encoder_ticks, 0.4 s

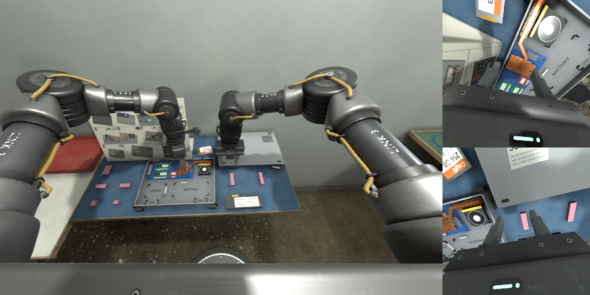R joints 92 2 -110 86 -70 4 -8, 515 -32 79, 0 0 -100, 4 -100 0, 54. L joints 93 21 -111 93 -70 2 -93, 536 174 77, -1 0 -100, -96 -26 1, 66. Torso joints 773. Base. Head 0 50. Camera 127 0 642, 64 0 -77, 0 -100 0
3100,2070,791,3021,1252,2092,1952,54,3104,2287,782,3103,1255,2071,987,66,773,0,0,2048,2049,2620

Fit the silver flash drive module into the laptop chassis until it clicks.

3118,2258,776,3153,1261,2061,1888,48,3088,2126,782,2901,1255,2128,938,66,772,0,0,2048,2049,2619
